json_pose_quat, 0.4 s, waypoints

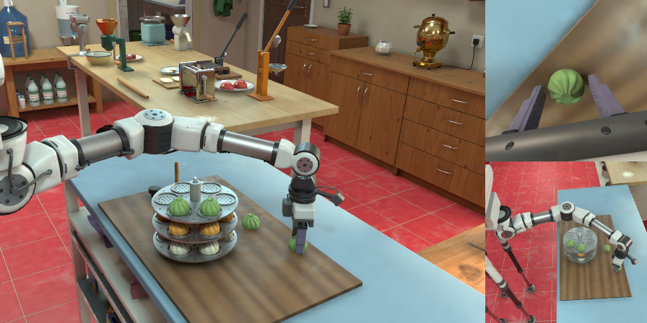R 853 -202 33, -1 0 -100, -61 -79 1, 60. Base. Camera 68 -922 706, 58 71 -40, 78 -62 4
{"arm": {"position": [0.853, -0.202, 0.033], "rotation": [0.003, 0.946, -0.324, -0.003], "gripper": 0.060}, "base": [0.000, 0.000, 0.000]}

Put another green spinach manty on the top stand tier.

{"arm": {"rotation": [0.001, 0.946, -0.323, -0.003], "gripper": 0.044}}
